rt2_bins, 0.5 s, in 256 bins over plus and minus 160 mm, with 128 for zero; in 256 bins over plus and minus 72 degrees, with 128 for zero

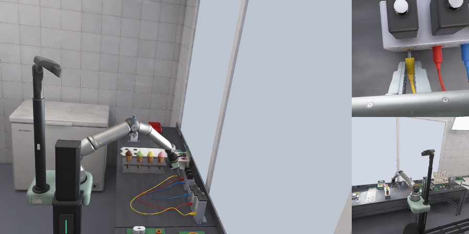R 279 -698 55, -1 -39 -92, -100 0 1, 12. Base. Camera -1538 -220 1188, 92 -20 -35, -16 -98 13

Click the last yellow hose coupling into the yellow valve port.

0 128 112 127 127 128 128 254 128 128 128
